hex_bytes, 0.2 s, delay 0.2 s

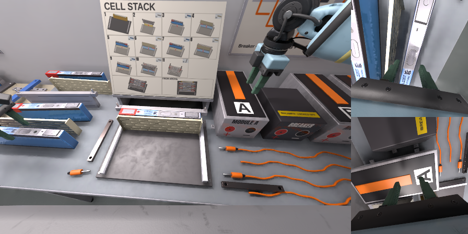R 282 275 382, 0 100 1, -7 1 -100, 50. L -566 371 253, 0 100 0, -7 0 -100, 52. Base. Head 0 50. Camera 463, 0 77 64, 100 0 0

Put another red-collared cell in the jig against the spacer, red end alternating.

8008008008008008008BF8007FD83B800800800879800800800800800
